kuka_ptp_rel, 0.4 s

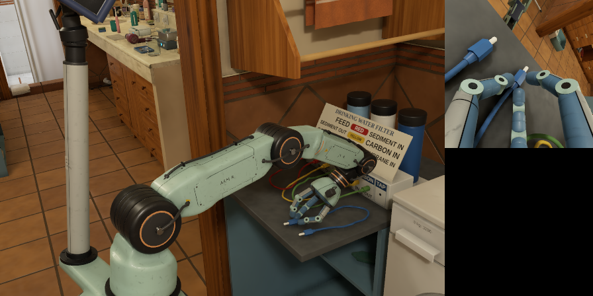R joints 9 65 45 16 111 -101, 462 -14 741, -73 35 -59, 15 92 36, 18, tips 0 -16 146, 17 10 147, -13 8 147. Torso joints 137. Base. Camera -432 -716 1487, 60 69 -41, 73 -68 -7

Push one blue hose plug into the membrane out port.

PTP_REL {A1 -0.03, A2 0.66, A3 -0.58, A4 0.01, A5 -0.05, A6 0.02}
GRIP(20.7)
SET_middle({middle_x -6.2, middle_y -1.9, middle_z 1.4})
